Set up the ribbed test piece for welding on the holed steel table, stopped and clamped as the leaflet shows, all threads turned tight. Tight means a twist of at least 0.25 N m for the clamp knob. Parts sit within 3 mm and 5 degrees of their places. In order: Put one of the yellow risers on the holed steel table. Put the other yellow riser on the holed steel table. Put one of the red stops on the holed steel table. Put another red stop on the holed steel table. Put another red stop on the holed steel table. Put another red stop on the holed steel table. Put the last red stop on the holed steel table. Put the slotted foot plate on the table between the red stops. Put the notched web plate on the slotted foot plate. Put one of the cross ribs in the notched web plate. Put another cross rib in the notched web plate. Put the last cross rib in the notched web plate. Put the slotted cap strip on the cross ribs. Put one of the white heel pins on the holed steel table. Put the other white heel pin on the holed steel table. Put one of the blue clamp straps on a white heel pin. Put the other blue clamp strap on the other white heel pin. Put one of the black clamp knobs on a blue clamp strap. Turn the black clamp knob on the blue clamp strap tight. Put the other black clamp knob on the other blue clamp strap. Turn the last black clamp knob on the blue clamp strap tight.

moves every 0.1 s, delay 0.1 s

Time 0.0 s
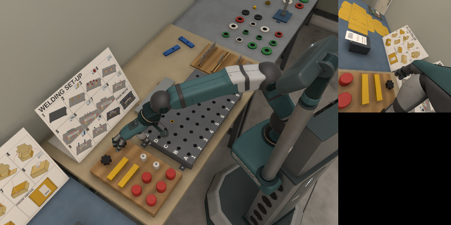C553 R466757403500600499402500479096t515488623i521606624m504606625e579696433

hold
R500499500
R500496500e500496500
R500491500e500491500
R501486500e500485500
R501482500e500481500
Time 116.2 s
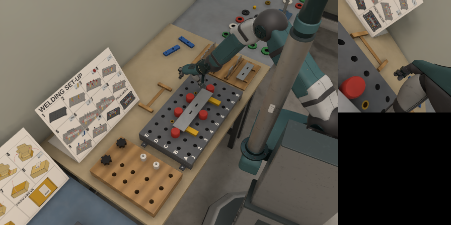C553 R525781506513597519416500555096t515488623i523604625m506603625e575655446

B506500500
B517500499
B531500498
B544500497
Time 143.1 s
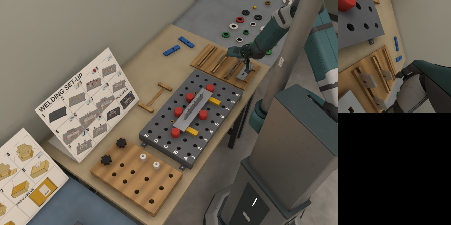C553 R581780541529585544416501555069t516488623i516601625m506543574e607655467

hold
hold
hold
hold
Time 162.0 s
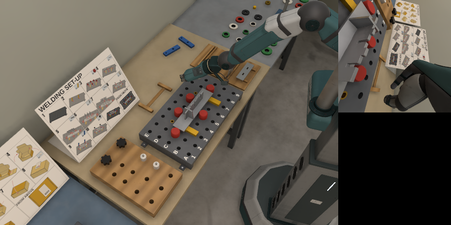C553 R521770501479580556405498468009t515530624i515564626m506543574e614661465

B437506412
B438506412
B438506414
B439505417
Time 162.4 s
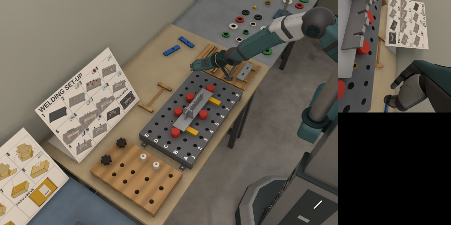C553 R534770516494580559400498493009t515530624i515564626m506543574e615661457

B440505419
B442505420
B445505423
B448504428
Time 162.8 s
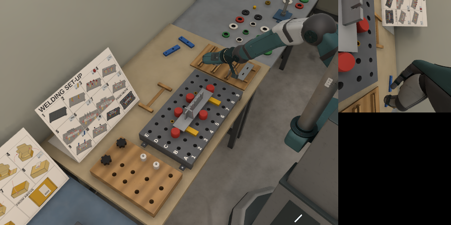C553 R552770526511580559402498520009t515530624i515564626m506543574e614661447

R500500500 B452504434
B455504439
B459503445
R500500500 B463503452
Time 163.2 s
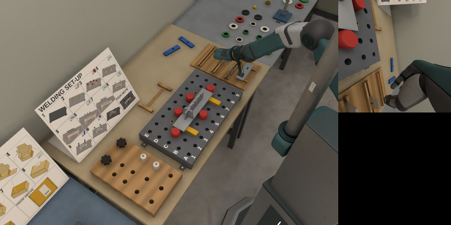C553 R565770531521580556407498537009t515530624i515564626m506543574e612661443

B468502459
B473502466
B478501474
R500499500 B483501480
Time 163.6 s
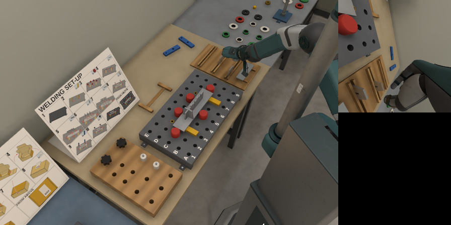C553 R574770533528580553413498549009t515530624i515564626m506543574e609661439

B488501487
R499500500 B494501493
hold
hold
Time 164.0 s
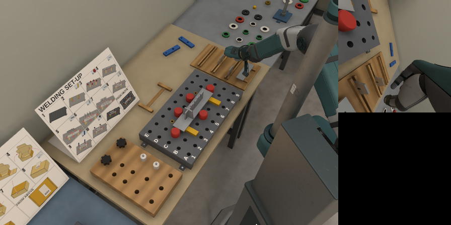C553 R576770533530580551415498553009t515530624i515564626m506543574e608661437

hold
hold
hold
hold
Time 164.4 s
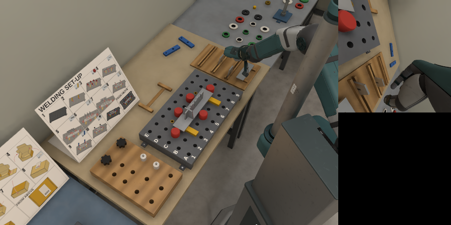C553 R576770533530580551415498553009t515530624i515564626m506543574e608661437

hold
hold
hold
R497509505497502501500 B500500500
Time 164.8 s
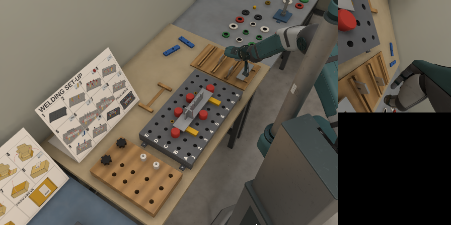C553 R577770533530580551415498553009t515530624i515564626m506543574e608661437

R494519509494503502500
R495528508494503501500
R497531503
R499528500
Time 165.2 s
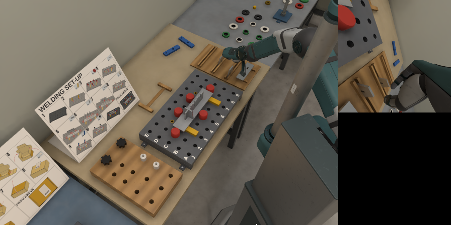C553 R575779536531584544417501556009t515530624i515564626m506543574e606670441

R500521499
R500512500
hold
R499500500
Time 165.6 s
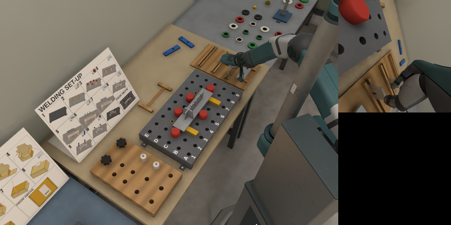C553 R575787535531584544417500556009t515530624i515564626m506543574e606675443

hold
hold
hold
R500503499
R500507498
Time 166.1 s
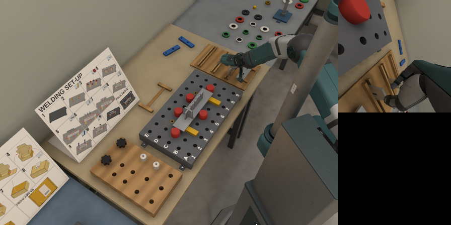C553 R575787535530584545417500556009t515530624i515564626m506543574e606675443

R499511498501500500500
R499514498
R500515499
R500513499
